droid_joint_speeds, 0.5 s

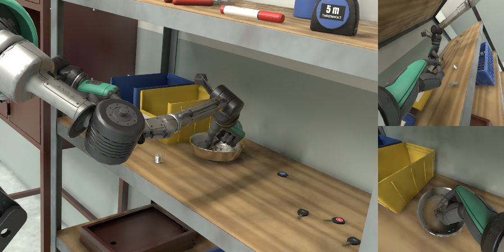R joints 46 52 -38 78 87 -55 7, 592 -275 38, -7 49 -87, 99 14 0, 3, tips 15 33 124, 16 58 125, 7 44 67, -10 41 59, -22 40 54. L joints 24 22 -49 126 24 -55 9, 387 -108 71, 27 -37 -89, -50 73 -46, 0, tips 33 -78 95, 29 -110 121, 5 -40 64, -10 -37 59, -22 -37 55. Torso joints 301. Camera -277 -1166 493, 63 71 -32, 77 -63 9

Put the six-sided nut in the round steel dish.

[0.01, 0.06, 0.02, 0.11, -0.02, -0.03, 0.11, 0.91, -0.001, -0.019, 0.003, -0.002, 0.016, 0.002, 0.000, 0.000, 0.000, 0.000, 0.000, 0.000, 0.000, 0.000, 0.000, 0.00, 0.00, 0.00, 0.00, 0.00, 0.00, 0.00, 1.00, 0.000, 0.000, 0.000, 0.000, 0.000, 0.000, 0.000, 0.000, 0.000, 0.000, 0.000, 0.000, 0.000, 0.000, 0.000, 0.000]
